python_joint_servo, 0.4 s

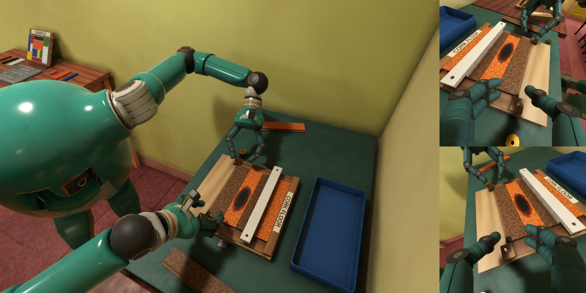R joints 104 11 -54 85 87 -64 71, 371 296 47, -30 71 -64, 95 29 -12, 39, tips 0 -29 145, 12 27 146, -12 27 147. L joints -43 51 69 117 134 -70 24, 253 478 47, 52 -56 -64, -66 -74 11, 38, tips 0 28 145, 12 -27 146, -12 -28 147. Torso joints 298. Base. Camera 700 172 585, -66 34 -68, 49 87 -5
right.servo_j([1.810, 0.195, -0.945, 1.481, 1.524, -1.111, 1.247])
right.gripper.move(0.039)
right.move_thumb(0.000, -0.029, 0.145)
right.move_index(0.012, 0.027, 0.146)
right.move_middle(-0.012, 0.027, 0.147)
left.servo_j([-0.757, 0.884, 1.198, 2.044, 2.344, -1.225, 0.425])
left.gripper.move(0.038)
left.move_thumb(0.000, 0.028, 0.145)
left.move_index(0.012, -0.027, 0.146)
left.move_middle(-0.012, -0.028, 0.147)
torso.move(0.298)
base.move(0.000, 0.000, 0.000)

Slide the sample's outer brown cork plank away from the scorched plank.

right.servo_j([1.802, 0.186, -0.948, 1.458, 1.527, -1.108, 1.218])
right.gripper.move(0.038)
right.move_index(0.012, 0.027, 0.147)
left.servo_j([-0.740, 0.892, 1.165, 2.030, 2.337, -1.219, 0.417])
left.move_thumb(0.000, 0.028, 0.146)
